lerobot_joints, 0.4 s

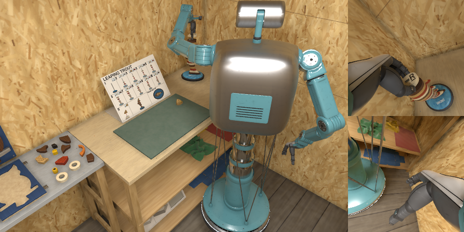R joints -31 28 -17 80 43 -19 -23, 100 -281 638, -28 3 -96, 91 34 -25, 96, tips 15 -12 123, 21 106 124, 4 106 125. L joints 73 43 -35 66 52 -82 9, 624 406 1190, 0 -3 -100, -100 -4 0, 31, tips 15 -21 124, 21 -67 126, 4 -68 126. Torso joints 420. Base. Camera -1265 53 1950, 77 21 -61, 23 -97 -5
{"right_j1.pos": -31.0, "right_j2.pos": 27.6, "right_j3.pos": -17.2, "right_j4.pos": 79.9, "right_j5.pos": 42.7, "right_j6.pos": -19.2, "right_j7.pos": -23.1, "right_grip.pos": 100, "right_thumb_x.pos": 15.1, "right_thumb_y.pos": -12.0, "right_thumb_z.pos": 123.1, "right_index_x.pos": 21.2, "right_index_y.pos": 105.6, "right_index_z.pos": 124.2, "right_middle_x.pos": 4.1, "right_middle_y.pos": 106.2, "right_middle_z.pos": 125.3, "left_j1.pos": 73.5, "left_j2.pos": 42.6, "left_j3.pos": -35.2, "left_j4.pos": 66.1, "left_j5.pos": 52.1, "left_j6.pos": -82.2, "left_j7.pos": 9.2, "left_grip.pos": 33, "left_thumb_x.pos": 15.2, "left_thumb_y.pos": -20.9, "left_thumb_z.pos": 124.2, "left_index_x.pos": 21.2, "left_index_y.pos": -66.7, "left_index_z.pos": 125.9, "left_middle_x.pos": 4.2, "left_middle_y.pos": -67.6, "left_middle_z.pos": 125.5, "t1.pos": 419.9, "forward.pos": 0.0, "left.pos": 0.0, "turn_left.pos": 0.0}

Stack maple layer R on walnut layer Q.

{"right_j1.pos": -31.0, "right_j2.pos": 27.6, "right_j3.pos": -17.2, "right_j4.pos": 80.0, "right_j5.pos": 42.7, "right_j6.pos": -19.2, "right_j7.pos": -23.1, "right_grip.pos": 100, "right_thumb_x.pos": 15.0, "right_thumb_y.pos": -11.9, "right_thumb_z.pos": 123.1, "right_index_x.pos": 21.2, "right_index_y.pos": 105.6, "right_index_z.pos": 124.3, "right_middle_x.pos": 4.0, "right_middle_y.pos": 106.2, "right_middle_z.pos": 125.3, "left_j1.pos": 72.0, "left_j2.pos": 42.9, "left_j3.pos": -35.1, "left_j4.pos": 66.4, "left_j5.pos": 52.1, "left_j6.pos": -81.0, "left_j7.pos": 9.3, "left_grip.pos": 17, "left_thumb_x.pos": 15.6, "left_thumb_y.pos": -28.8, "left_thumb_z.pos": 122.7, "left_index_x.pos": 20.9, "left_index_y.pos": -61.2, "left_index_z.pos": 124.7, "left_middle_x.pos": 4.1, "left_middle_y.pos": -65.7, "left_middle_z.pos": 125.0, "t1.pos": 419.9, "forward.pos": -0.2, "left.pos": 0.1, "turn_left.pos": 0.0}
